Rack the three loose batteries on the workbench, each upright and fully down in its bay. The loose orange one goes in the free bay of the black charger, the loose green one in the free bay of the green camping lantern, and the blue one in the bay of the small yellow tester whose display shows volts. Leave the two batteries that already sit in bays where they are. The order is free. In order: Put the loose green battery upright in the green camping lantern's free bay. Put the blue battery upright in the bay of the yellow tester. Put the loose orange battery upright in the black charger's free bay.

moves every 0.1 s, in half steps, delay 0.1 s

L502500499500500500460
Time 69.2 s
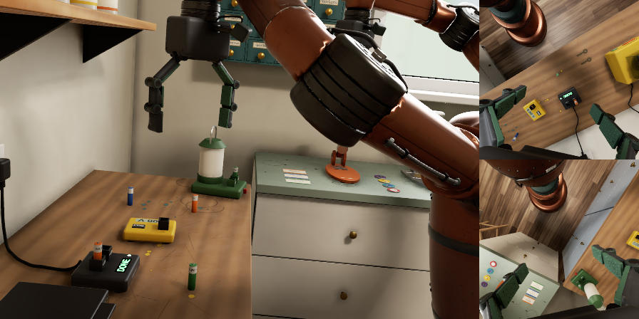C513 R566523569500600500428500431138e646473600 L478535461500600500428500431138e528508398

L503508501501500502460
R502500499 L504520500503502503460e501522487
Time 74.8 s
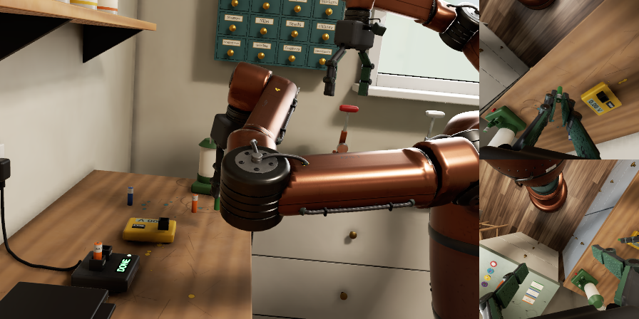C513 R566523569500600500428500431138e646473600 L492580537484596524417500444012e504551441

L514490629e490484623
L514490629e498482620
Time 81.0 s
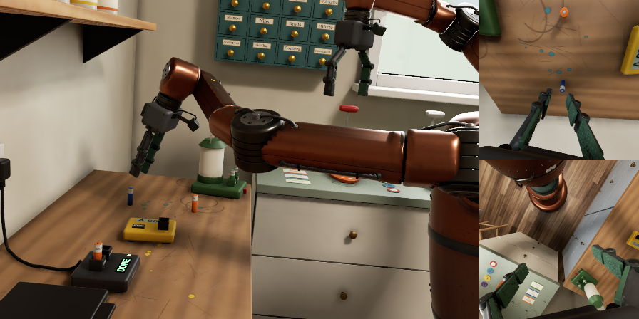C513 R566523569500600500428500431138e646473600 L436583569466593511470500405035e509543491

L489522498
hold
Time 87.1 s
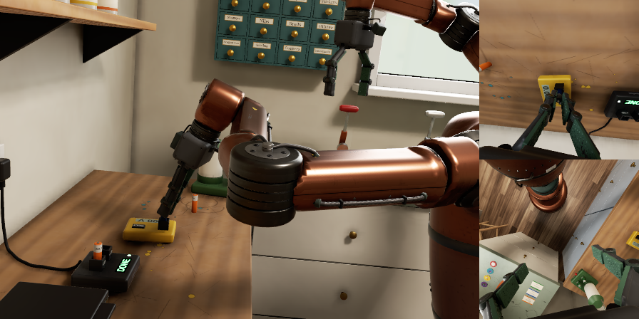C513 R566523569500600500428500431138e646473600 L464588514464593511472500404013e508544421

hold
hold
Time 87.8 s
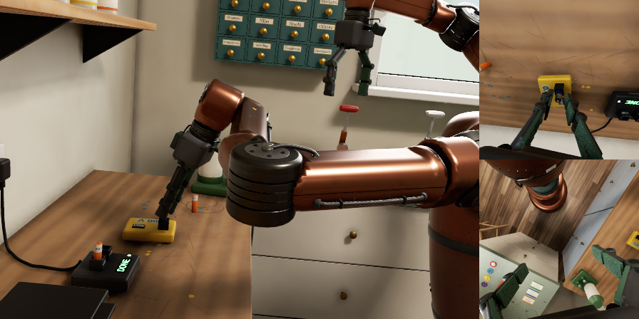C513 R566523569500600500428500431138e646473600 L464586514464593511472500404027e508544422

L516444560499500496500
L526462597498500494508
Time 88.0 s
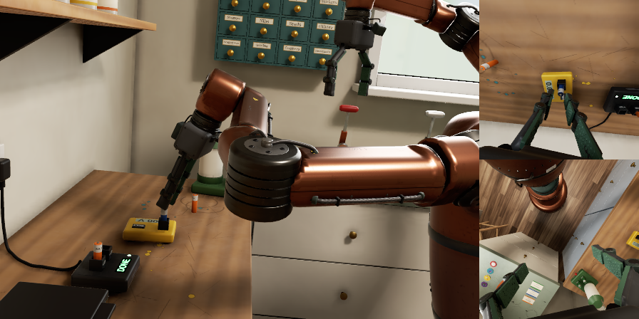C513 R566523569500600500428500431138e646473600 L465581518465593511472500404027e506543427

L531482617498500494500
L533496622498500494500e481506620
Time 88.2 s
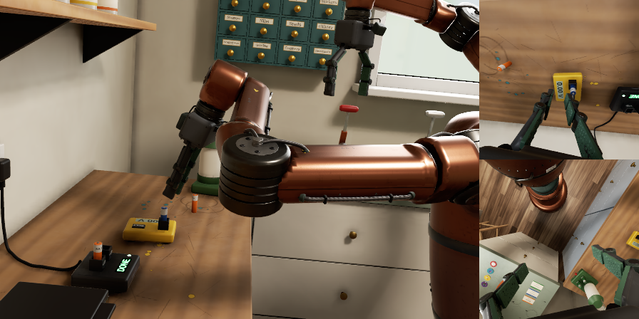C513 R566523569500600500428500431138e646473600 L468579528467594510472500404034e504546438

L532504620499500496500e488490616
L530506619499502496500e495490613
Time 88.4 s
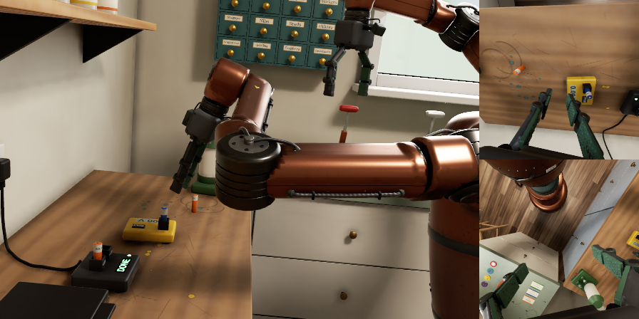C513 R566523569500600500428500431138e646473600 L470579539468594509472500404035e502545449

L531508618500502496500e501502613
L529512611500500496500
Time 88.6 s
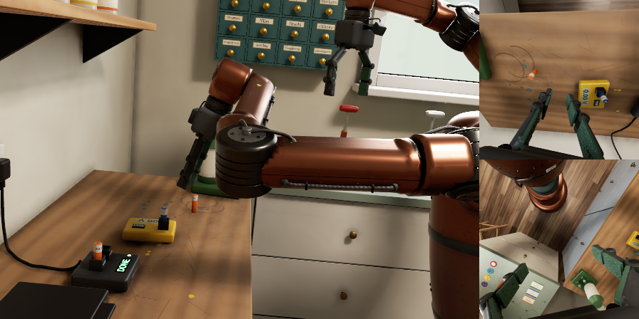C513 R566523569500600500428500431138e646473600 L473580550470595508472499404035e502545460

L526516597500500496500
L518522572
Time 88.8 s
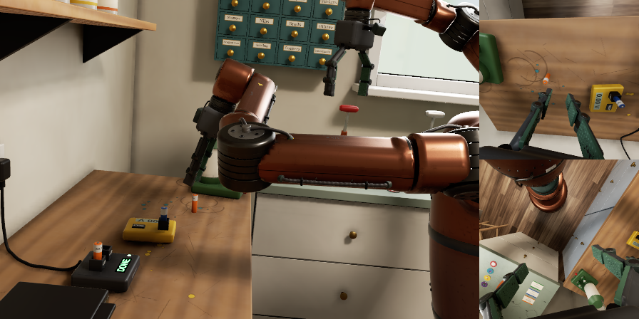C513 R566523569500600500428500431138e646473600 L476581559472596508472500404035e503546469

L512528544
L507528519
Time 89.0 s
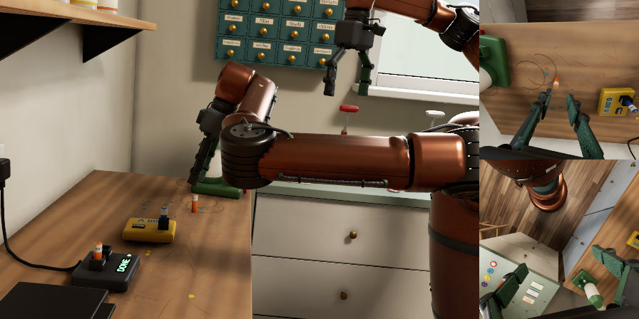C513 R566523569500600500428500431138e646473600 L477584564472596508472499404035e504547474

L503518507
hold
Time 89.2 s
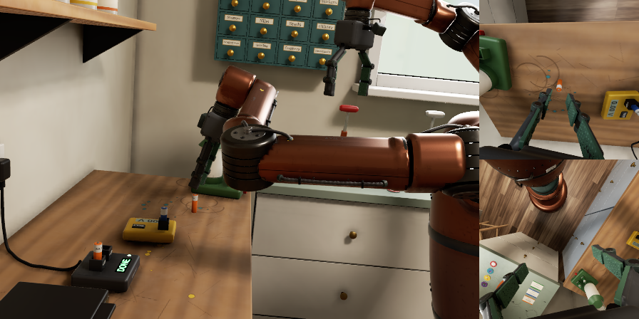C513 R566523569500600500428500431138e646473600 L477586565472596508472500404035e505548474

hold
hold
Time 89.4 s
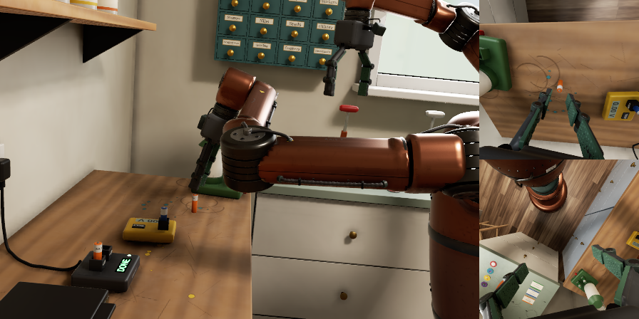C513 R566523569500600500428500431138e646473600 L477586565472596508472500404035e505548474

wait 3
L501498497
hold
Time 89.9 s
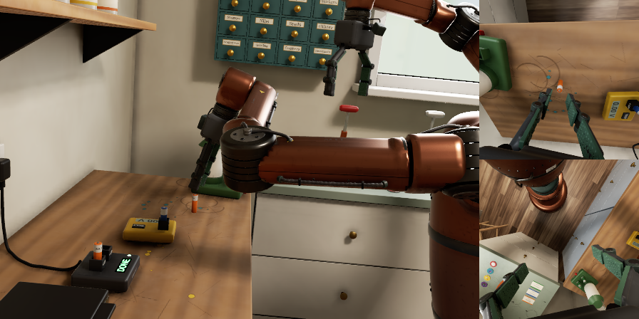C513 R566523569500600500428500431138e647473600 L477586565472596509472500404035e505548474

hold
hold
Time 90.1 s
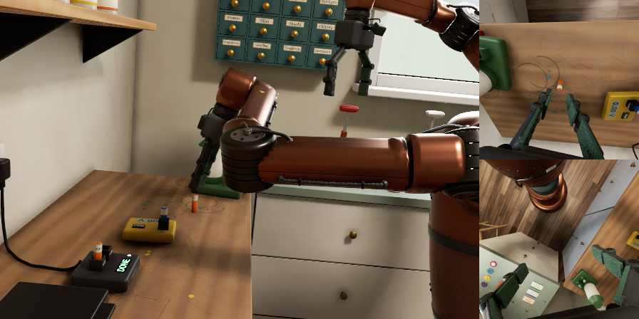C513 R566523569500600500428500431138e646473600 L477586565472596509472500404035e505548474

hold
L501522502
L501544502
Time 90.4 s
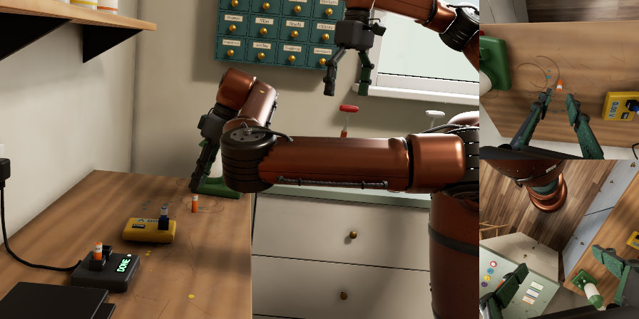C513 R566523569500600500428500431138e646473600 L477586565472596509472500404035e505548474

L501554502
L501542502500500500464
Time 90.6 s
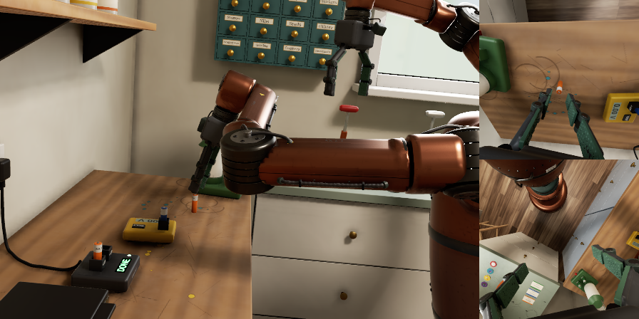C513 R566523569500600500428500431138e646473600 L477591565472596508472500404035e505551474

L503524501
L502510499
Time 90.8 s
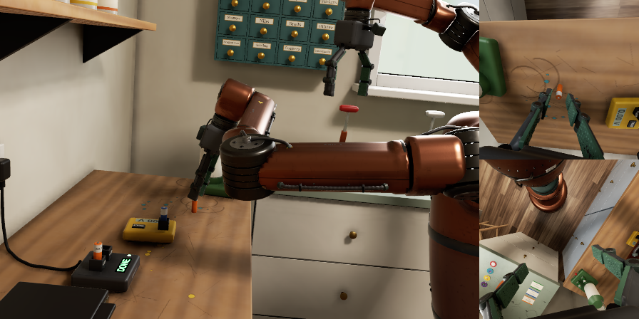C513 R566523569500600500428500431138e646473600 L477594565472596508472500404032e505553473

hold
hold
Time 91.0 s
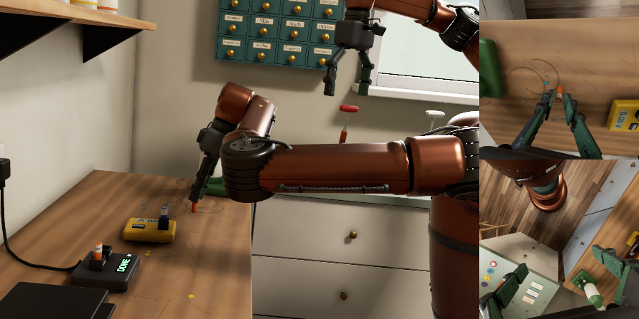C513 R566523569500600500428500431138e646473600 L477595565472596508472500404016e505553473

hold
hold
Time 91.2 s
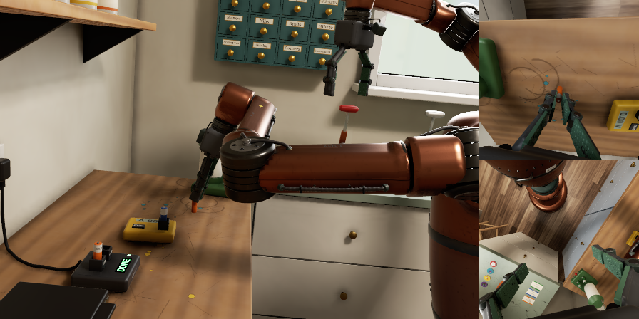C513 R566523569500600500428500431138e646473600 L477595565472596508472500404013e505553473

hold
hold
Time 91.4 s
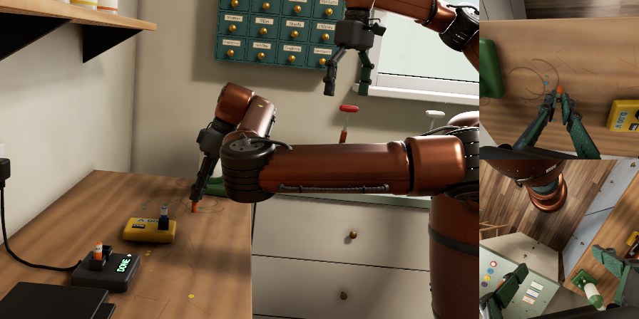C513 R566523569500600500428500431138e646473600 L477595565472596508472500404012e505553473

L499472496
L491448488
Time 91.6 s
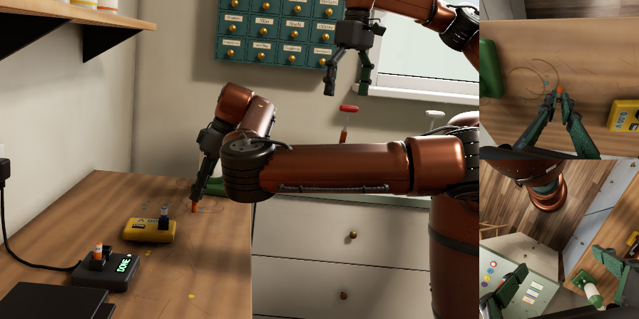C513 R566523569500600500428500431138e646473600 L477595565472596508472500404012e505553473

L467434463500498500500
L446444435500496500500e487464449
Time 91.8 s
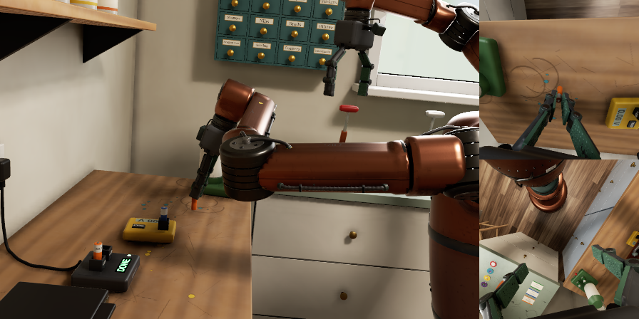C513 R566523569500600500428500431138e646473600 L476590564472596508472500404012e504550472

L428462410499494498500e486468428
L425478398500494500500
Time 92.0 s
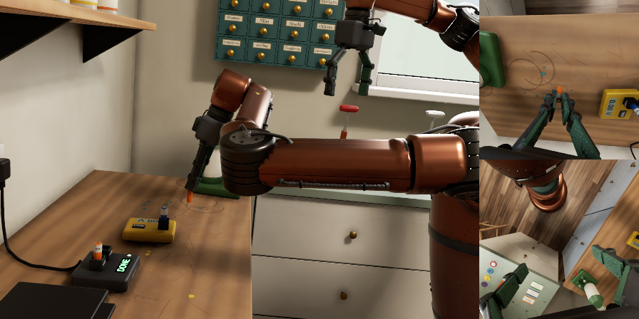C513 R566523569500600500428500431138e646473600 L471585558472596508473500404012e503547466

L433486390500492500500
L442486385500492500500
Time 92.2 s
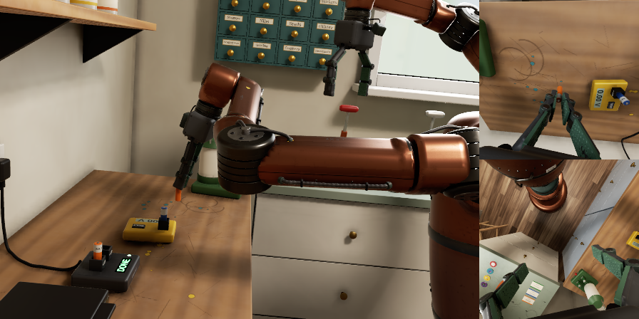C513 R566523569500600500428500431138e646473600 L464583549472596508475500403012e502545458

L455486378498492501500
L462486375498494501500
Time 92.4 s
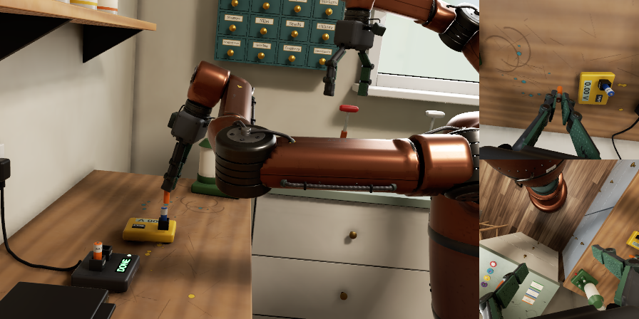C513 R566523569500600500428500431138e647473600 L459582538472596507477501403012e502544449

L470486374498494501500
L472486374499494498500e520464392
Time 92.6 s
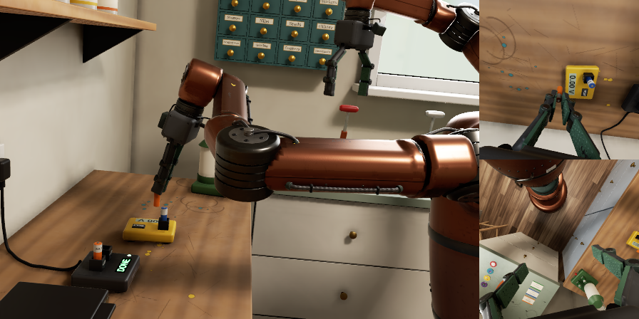C513 R566523569500600500428500431138e646473600 L455581527471595506479500402012e503542439

L474486373499492498500e527456394
L474486373
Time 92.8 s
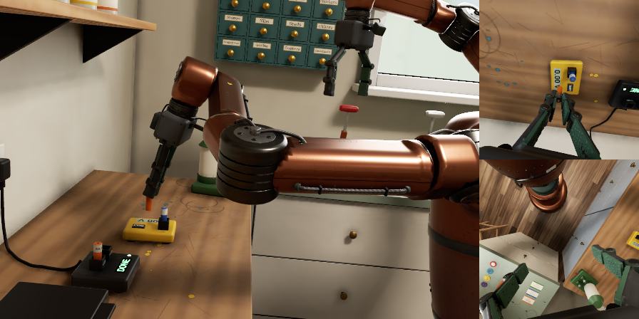C513 R566523569500600500428500431138e646473600 L453580516471596506481500402012e506538429

L476486372498494501500
L476488372498494501500
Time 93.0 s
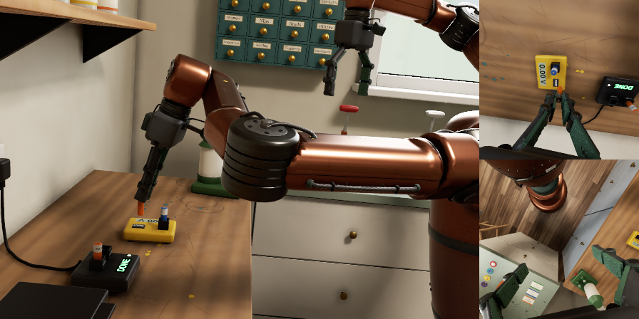C513 R566523569500600500428500431138e647472600 L450579504471596505483500401012e509534420

L475488375500492500500
L474488379499492498500
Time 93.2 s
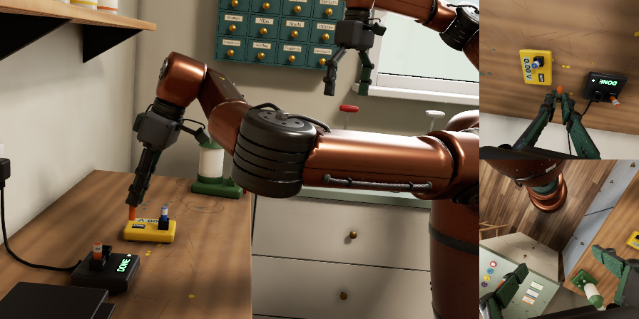C513 R566523569500600500428500431138e647473600 L448578493471596504485500401012e513529411

L478490391
L482494406498496501500
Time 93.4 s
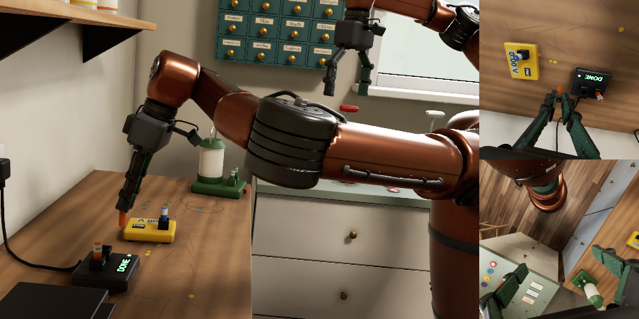C513 R566523569500600500428500431138e647472600 L446577482471596504487500401012e517523405

L487504432500496500500
L491512454
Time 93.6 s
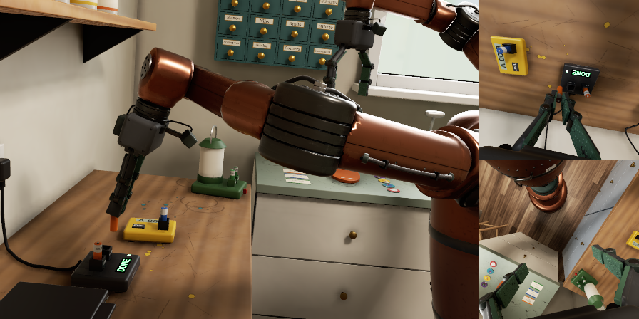C513 R566523569500600500428500431138e647472600 L444577474471596503488500401012e521518402

L495512476
hold
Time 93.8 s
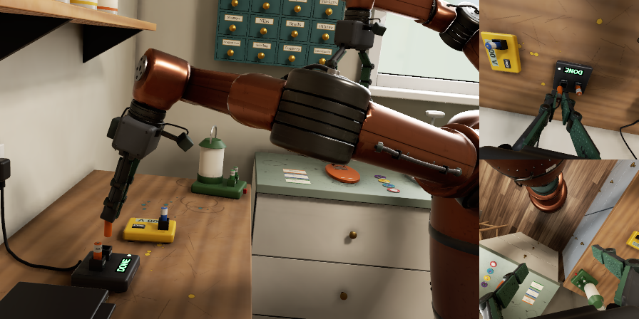C513 R566523569500600500428500431138e647472600 L443578470471596503489500401012e522516401

hold
hold
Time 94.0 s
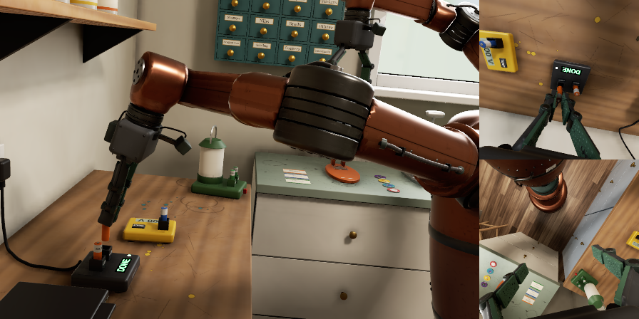C513 R566523569500600500428500431138e647472600 L443579470471596503489500401012e522516401

hold
hold
L503500501
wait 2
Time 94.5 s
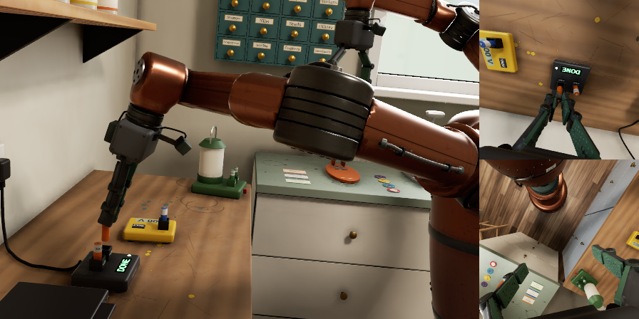C513 R566523569500600500428500431138e647472600 L443579470471596503489500401012e522516401

L501498502
hold
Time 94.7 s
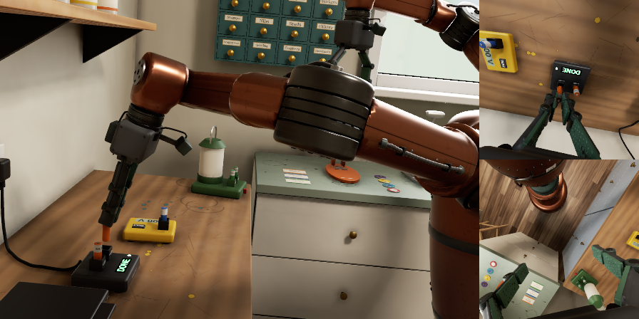C513 R566523569500600500428500431138e647472600 L443579470471596503489500401012e522516401

hold
hold
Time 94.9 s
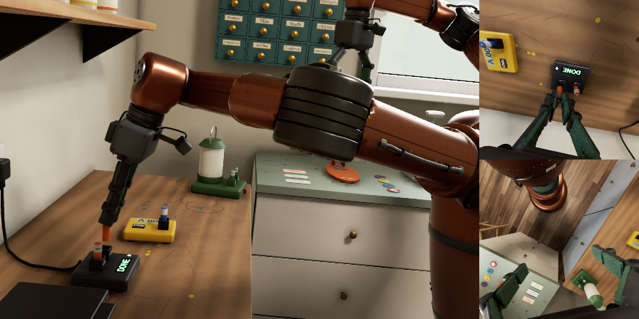C513 R566523569500600500428500431138e647472600 L443579470471596503489500401012e522516401

L499500498
L497504497
L497508497
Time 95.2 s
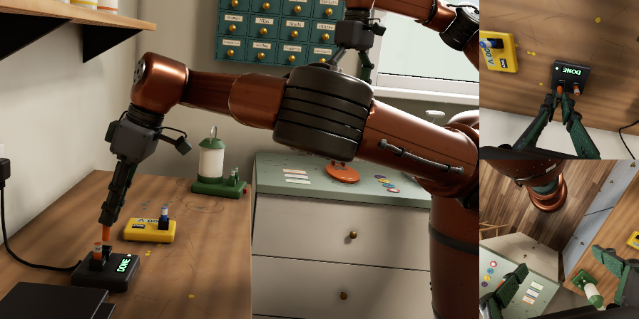C513 R566523569500600500428500431138e647472600 L443579470471596503489500401012e522516401

L499510498
L500510500
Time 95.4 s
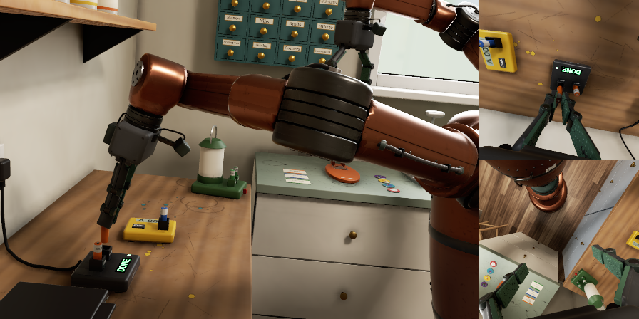C513 R566523569500600500428500431138e647472600 L443580470471596503489500401012e522517401

L500510500
L500512500
